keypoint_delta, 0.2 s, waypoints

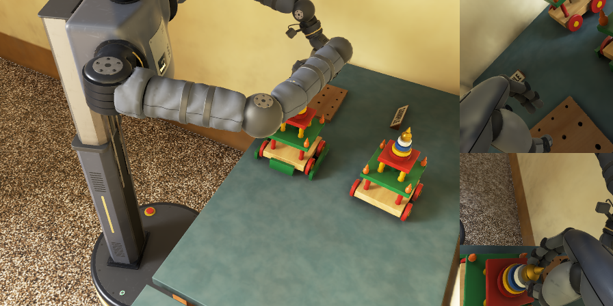R 209 846 1074, 1 100 -1, -44 1 90, 16, tips 13 32 123, 24 64 125, 6 61 124, -10 40 63, -21 39 57. L 313 949 1308, 0 100 0, -79 0 61, 40, tips 15 -19 124, 24 -74 125, 7 -74 125, -10 -40 66, -22 -39 59. Base. Camera 1101, 0 71 70, 100 0 0

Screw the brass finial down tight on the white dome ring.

R499499499485501513514501491t506524491i498485495m499487495r500500497l501501497 L499500501504500497497500502t500500500i500499500m500499500r500500500l501500500 B500500500
